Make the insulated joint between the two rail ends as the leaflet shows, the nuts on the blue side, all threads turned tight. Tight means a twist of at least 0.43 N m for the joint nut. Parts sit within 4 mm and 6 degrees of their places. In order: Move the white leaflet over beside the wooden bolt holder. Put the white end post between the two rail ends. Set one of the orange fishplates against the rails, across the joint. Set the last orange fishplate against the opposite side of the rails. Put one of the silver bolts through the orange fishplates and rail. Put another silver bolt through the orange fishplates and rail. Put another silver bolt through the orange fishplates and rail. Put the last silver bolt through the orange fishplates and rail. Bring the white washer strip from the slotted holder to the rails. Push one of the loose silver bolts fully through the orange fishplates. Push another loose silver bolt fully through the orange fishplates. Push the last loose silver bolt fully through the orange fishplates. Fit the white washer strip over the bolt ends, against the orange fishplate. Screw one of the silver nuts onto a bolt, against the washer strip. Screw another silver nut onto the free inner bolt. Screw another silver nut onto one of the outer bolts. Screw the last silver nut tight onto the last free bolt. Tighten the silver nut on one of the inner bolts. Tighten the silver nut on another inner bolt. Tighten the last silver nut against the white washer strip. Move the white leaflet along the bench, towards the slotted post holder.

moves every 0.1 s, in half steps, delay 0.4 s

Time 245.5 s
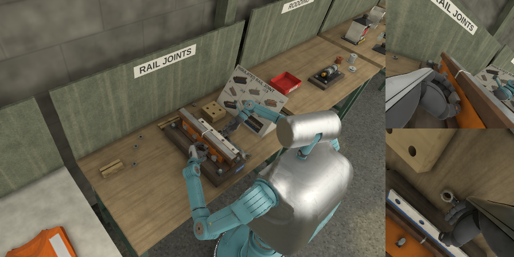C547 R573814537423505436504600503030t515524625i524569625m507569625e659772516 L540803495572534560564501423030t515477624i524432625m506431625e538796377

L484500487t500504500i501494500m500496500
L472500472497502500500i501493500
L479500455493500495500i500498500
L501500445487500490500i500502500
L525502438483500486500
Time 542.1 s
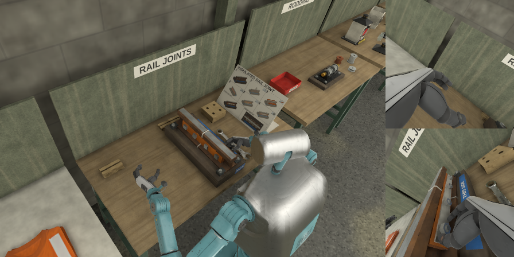C547 R571803494425519437445534576022t515521624i516573625m506544574e678821475 L469787444517526595598500483072t515497625i524410625m506410625e511796329

R513496510
Rt499499500
hold
hold
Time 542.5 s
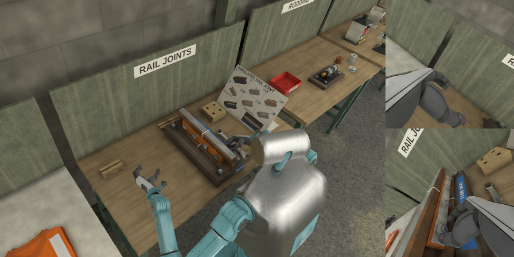C547 R574803496425519436444535575021t516522625i516573625m506544574e681820476 L469787444517526595598500483072t515497625i524410625m506410625e511796329

Ri500501500
Rt500494501i500507501m499500508
Rt500483502i501519502m498508528
Rt500473500i503527500m498534546
Rt500473498i506522499m499557542
Rt500481497i506515497m500548525
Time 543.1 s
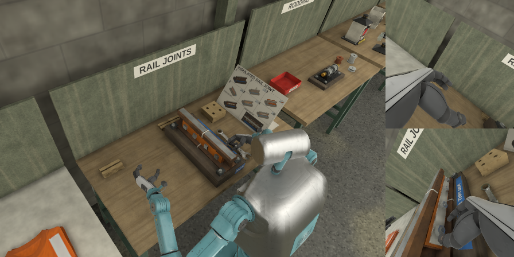C547 R576802498425519436445535575022t515521624i516573625m506544574e682819476 L469787444517526595598500483072t515497625i524410625m506410625e511796329

Ri506507498m503534505
Ri503504499m502515499
hold
R505492509499502498500t500504501i500493501m501495500
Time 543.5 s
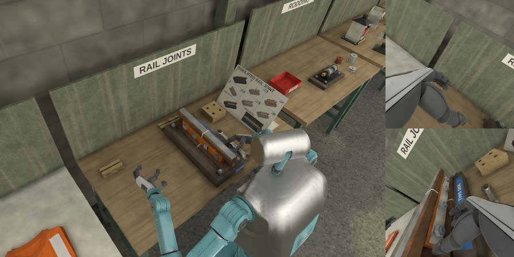C547 R576802498425519436445535575073t515497625i518599626m504571620e682819476 L469787444517526595598500483072t515497625i524410625m506410625e511796329

R517470530499508493500t500510501i500488501m500488500
R529446551500514487500t500513501i500488500m500488500
R537428568500520484500t500513501i500489500m500488500
R542420577499522483500t500512500i500488500m500488500
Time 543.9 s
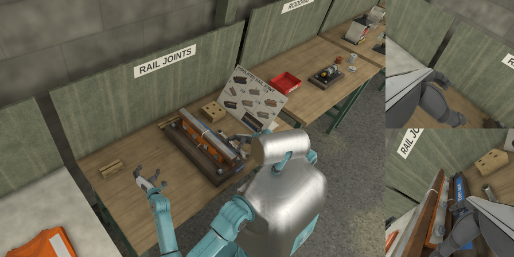C547 R576802498425519436445535575096t515488623i524606624m506605625e682819476 L469787444517526595598500483072t515497625i524410625m506410625e511796329

R545420580499524483500t500512500i500487500m500488500
R546422581499524483500t500511500i500488500m500488500
R546426584499524483500t500511500i500488500m500488500
R547428586500524482500t500510500i500489500m500488500
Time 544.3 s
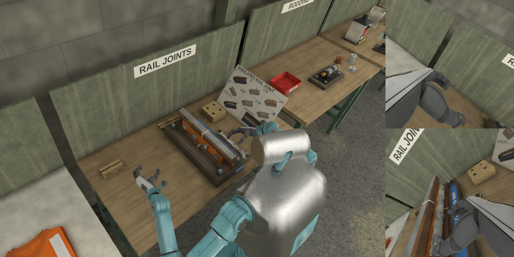C547 R582792508421524443455540580077t515500624i523592625m506593625e684813486 L469787444517526595598500483072t515497625i524410625m506410625e511796329

R548432587499524480500t500509500i500495500m500495500
R550434589499524480500t500501500
R551438593499524480500t501510498i500494499m500494498e506416536
R552444595499526480500t500502500i500498500m500498500
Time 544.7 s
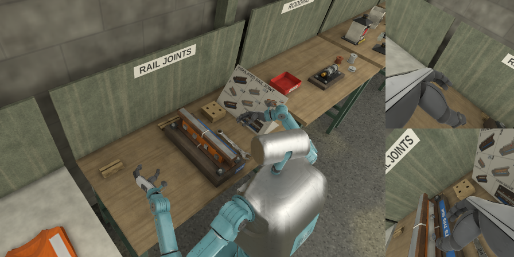C547 R591776525416535457475545586048t515514625i523577625m506577625e687798501 L469787444517526595598500483072t515497625i524410625m506410625e511796329

R550450596499528480500t500507499i500497499m500497499
R552454597499528480500t501517496i499492498m500493498
R551458600501528479500t499500500i500501500m500501500
R550466602501530479500m500502501
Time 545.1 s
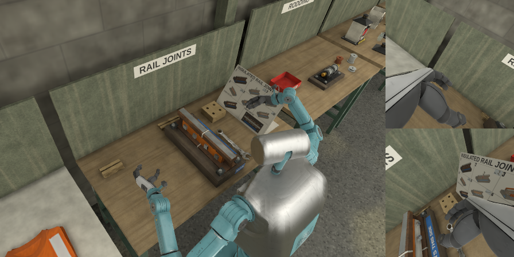C547 R602762545416547472497548588035t515521624i523570625m506571625e690779510 L469787444517526595598500483072t515497625i524410625m506410625e511796329

R551474603501530476500t499490502
R551484603500532474500
R548492606500532474500
R545506605501534473500
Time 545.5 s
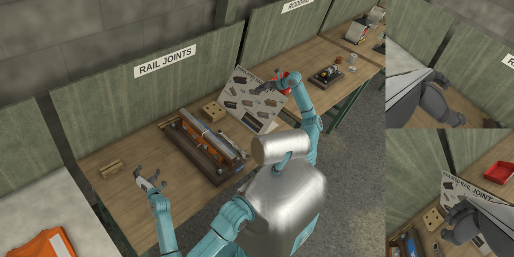C547 R614753566420559487522548585015t516534622i523563624m506565623e685766517 L469787444517526595598500483072t515497625i524410625m506410625e511796329

R543522602501534473500
R535534590502530475500
R520542562502522480500
R505540535503516487500
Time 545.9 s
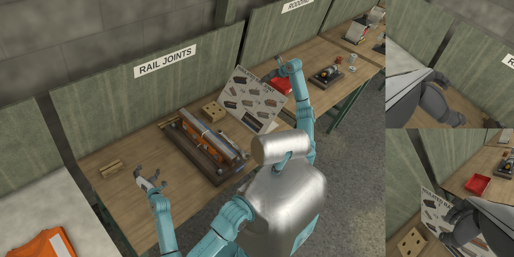C547 R626750589430572503548544576029t515524624i523569625m506569625e673756522 L469787444517526595598500483072t515497625i524410625m506410625e511796329

R497524515502508493500
R497508505
hold
hold
